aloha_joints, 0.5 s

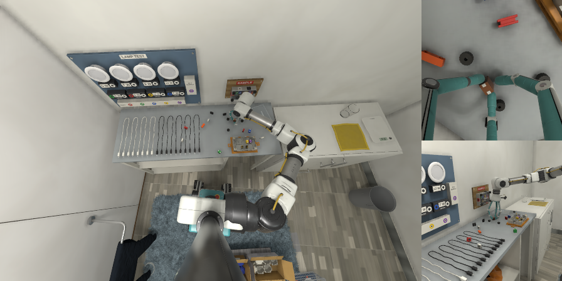R joints 78 37 -87 98 75 -80 -55, 652 -119 21, 7 7 -100, -45 89 3, 22, tips 0 -20 199, 11 6 199, -17 10 199. Torso joints 340. Base. Camera 109 6 1041, 34 4 -94, 10 -99 0
[1.361, 0.638, -1.511, 1.714, 1.304, -1.401, -0.960, 0.13, 0.000, -0.020, 0.199, 0.011, 0.006, 0.199, -0.017, 0.010, 0.199, 0.340, 0.000, 0.000, 0.000]

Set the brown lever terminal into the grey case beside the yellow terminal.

[1.361, 0.638, -1.511, 1.714, 1.304, -1.401, -0.960, 0.10, 0.000, -0.020, 0.199, 0.005, 0.003, 0.199, -0.017, 0.010, 0.199, 0.340, 0.000, 0.000, 0.000]
